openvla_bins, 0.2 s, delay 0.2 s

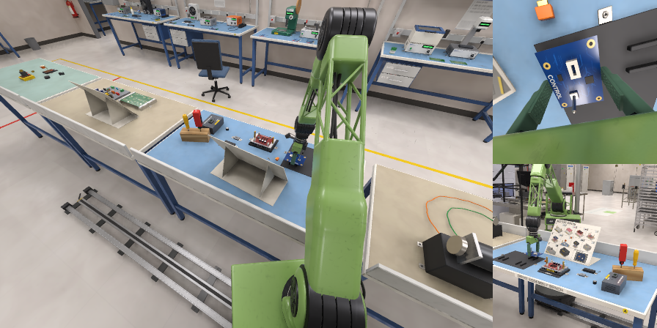R 298 -38 1128, 0 68 74, 47 -65 60, 87. Base. Camera 852, 0 -68 -74

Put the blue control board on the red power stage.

128 103 101 128 128 128 189 128 128 128
